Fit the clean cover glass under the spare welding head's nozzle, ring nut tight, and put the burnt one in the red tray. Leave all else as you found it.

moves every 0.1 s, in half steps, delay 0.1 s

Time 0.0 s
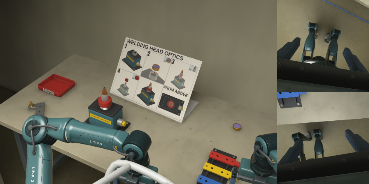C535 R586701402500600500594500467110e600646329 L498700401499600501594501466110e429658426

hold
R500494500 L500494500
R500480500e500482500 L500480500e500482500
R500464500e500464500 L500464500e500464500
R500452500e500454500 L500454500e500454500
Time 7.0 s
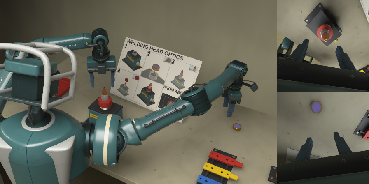C535 R601720525500600500502500400054e549661469 L463687526500600500600500510070e390645512

R526518502500512500500
R524518502500512500500
R522516502500510500500e485538543
R514514501502506498500e487518533
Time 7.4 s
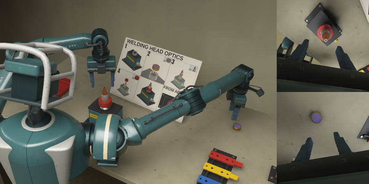C535 R607724525499600500491499400054e547669479 L463687526500600500600500510070e390645512

R506506502e491502517
hold
hold
hold
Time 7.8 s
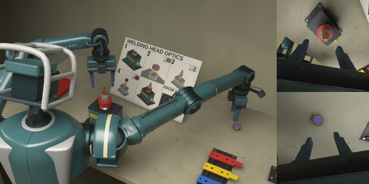C535 R608725525500600501490501401054e545671483 L463687526500600500600500510070e391645512

hold
L502508504500514498500
L503520508500534498500
L503536512500562500500
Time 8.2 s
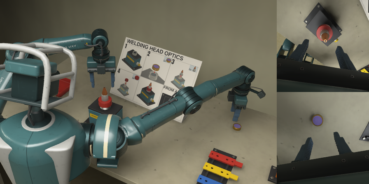C535 R608725525500600500490500401054e545671483 L463689527501600500600499498070e390646513

L505550512502584500500
L504558506502598500500
L502558502500602500500
L500556500500596502500
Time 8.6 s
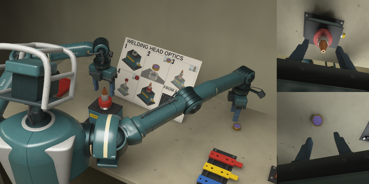C535 R608725525500600500490500401054e545671483 L464699528501600500581500441070e390653517

L500552500502580500500
L500542500502554500500
L500530500500528500500
L500516500500512500500
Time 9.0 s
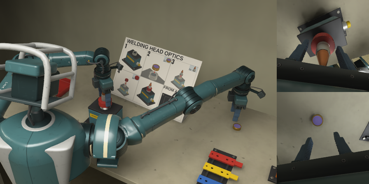C535 R608725525500600500490501401054e545671483 L464709529501600500542500409070e389661520

L500506500
hold
hold
L500500500500500500460
L500500500500500500460e500494498
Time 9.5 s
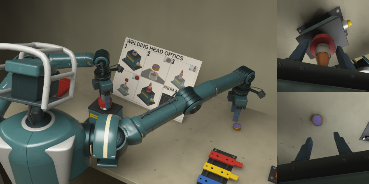C535 R608725525500600500490501401054e545671483 L464711529501600500539500408067e389662521

L500500500500500500460e500492498
L500498500500500500460
L500498498500500500490
L500498498500500500490
L500498500500474500490
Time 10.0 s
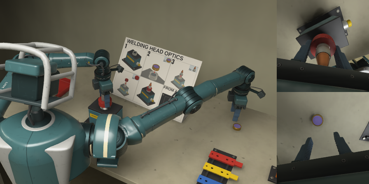C535 R608725525500600500490500401054e545671483 L464711529501600500539500408057e389661520

L500498500500432500500
L500498500498402500500
L500498500498392500500
L500498500498390498500
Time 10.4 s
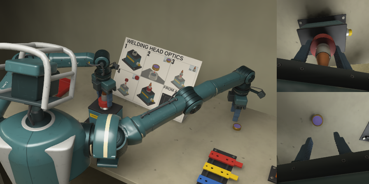C535 R608725525500600500490500401054e545671483 L464711528500600501574500433057e389660520

L500498502498390498500e499476490
L500498502498390498500
L500496502500390498500
L498496502500390498500
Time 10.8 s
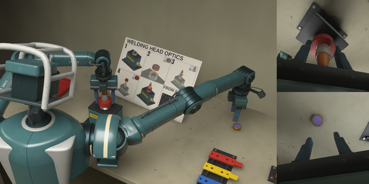C535 R608725525500600501490501401054e545671483 L464711528499600500600501509057e390655518

L498496502500392498500
L498496502500392498500
L498496502500390498500e499472486
L498496502500390498500
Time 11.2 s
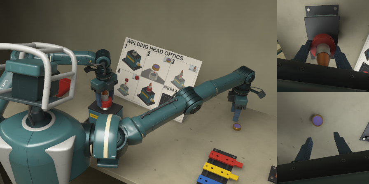C535 R608725525500600500490500401054e545671483 L465711528500600499562501579057e391652516

L496496502502390500500
L496496502500390500500
L496496502500392500500e506472478
L496494502500392500500
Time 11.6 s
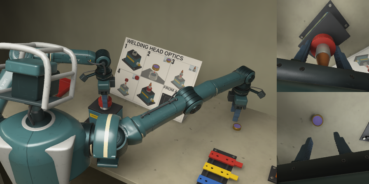C535 R608725525500600500490500401054e545671483 L465711529500600500483500599057e391647513

L496494502500390500500
L496494500500390500500
L498494500500390500500
L498494500500390498500
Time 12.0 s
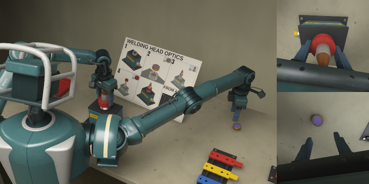C535 R608725525500600500490500401054e545671483 L465711529500600500411500546057e394640507

L498494500500390498500e505484484
L498494500498390498500e500494496
L500494500498392498500e498498500
L500494500500390498500e496498500
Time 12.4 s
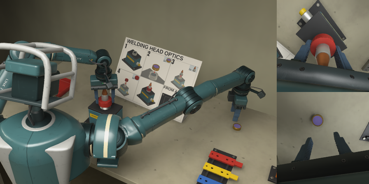C535 R608725525500600500490500401054e545671483 L464711529499600500403499476057e395639505

R500498500500502500500 L500494500500390498500e496500502
L500494500500392498500
L502492502500392496500
L502492502502416498500
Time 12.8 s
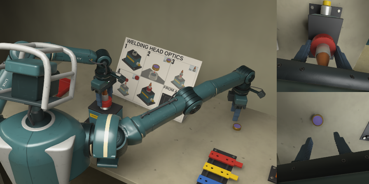C535 R608725525500600500489501401054e545672483 L464711528499600499460499408057e396637503

L502492502502458498500
hold
hold
L502494502502502498510
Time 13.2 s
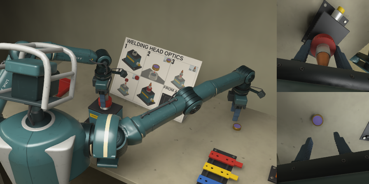C535 R608725525500600500489500401054e545672483 L464711528499600499488499401057e397636502

L502494502502510498500
L500496502502548500500
L500502500500588502500
L500502500500606502500
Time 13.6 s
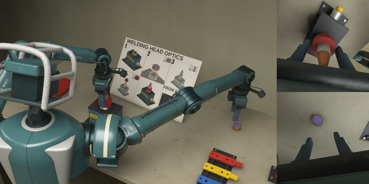C535 R608725525500600500489500401054e545672483 L464710529500600500465500406067e396638504

L500502500500608500500
L500502498502608500500
L500502498502608502500
L500500500500608502500
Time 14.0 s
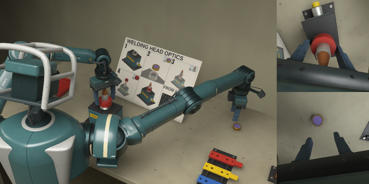C535 R608725525500600500489500401054e545672483 L464710529500600500412500453067e393642508

L500500500500608500500
L500502500500608500500
L500500498500608502500
L500500500502608502500
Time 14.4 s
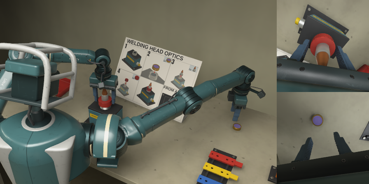C535 R608725525500600500489500401054e545672483 L464710529500600500405500532067e391647513

L500502500502608500500
L500502500500608500500
L500500500500608500500
L500500500500608500500
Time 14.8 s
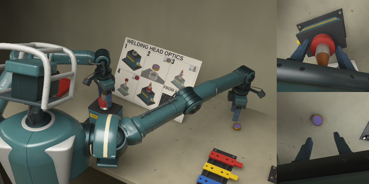C535 R608725525500600500489500401054e545672483 L464710529500600500458500591067e390652516

L500500498500608502500e500514506
L500500500500608502500
L502500500500608500500
L500500500500608500500
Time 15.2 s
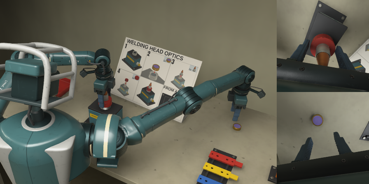C535 R608725525500600500489500401054e545672483 L464710529500600500538500593067e390656518

L500500500502608500500
L500500500502608500500
L500502500500608502500
L500502500500608502500
